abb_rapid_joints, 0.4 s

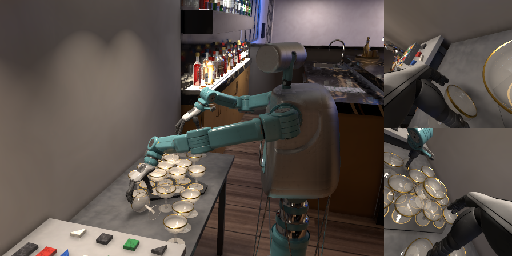R joints 69 43 -55 108 57 -75 25, 547 -159 233, 0 0 -100, 87 50 0, 96, tips 15 -9 124, 21 102 125, 4 103 126. L joints 85 15 -102 51 54 -83 106, 637 254 79, -8 4 -100, -47 -88 0, 96, tips 15 9 124, 21 -100 126, 4 -103 126. Torso joints 270. Base. Camera 81 1377 783, 27 -91 -31, -96 -28 1
T_ROB_R: MoveAbsJ [69.3,42.7,-54.8,107.8,57.2,-75.4,25.1], vmax, fine, tool0;
T_ROB_R: g_MoveTo 96.0;
T_ROB_R: Set_thumb [15.3,-8.7,123.9];
T_ROB_R: Set_index [21.3,102.2,125.4];
T_ROB_R: Set_middle [3.9,102.9,125.6];
T_ROB_L: MoveAbsJ [85.5,15.4,-102.1,50.8,53.7,-83.0,105.8], vmax, fine, tool0;
T_ROB_L: g_MoveTo 95.5;
T_ROB_L: Set_thumb [15.2,9.0,123.9];
T_ROB_L: Set_index [20.6,-100.0,126.0];
T_ROB_L: Set_middle [4.2,-103.0,125.6];
Set_torso [269.8];
Set_base [0.0,0.0,0.0];

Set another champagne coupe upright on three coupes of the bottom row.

T_ROB_R: Set_thumb [15.5,-8.8,123.9];
T_ROB_R: Set_index [21.2,101.9,125.9];
T_ROB_R: Set_middle [4.0,103.1,125.6];
T_ROB_L: MoveAbsJ [82.0,13.8,-102.2,46.7,52.0,-79.6,106.2], vmax, fine, tool0;
T_ROB_L: g_MoveTo 92.8;
T_ROB_L: Set_thumb [15.2,5.0,124.9];
T_ROB_L: Set_index [20.6,-101.0,126.0];
T_ROB_L: Set_middle [4.2,-101.0,125.6];
Set_base [0.2,0.0,0.0];
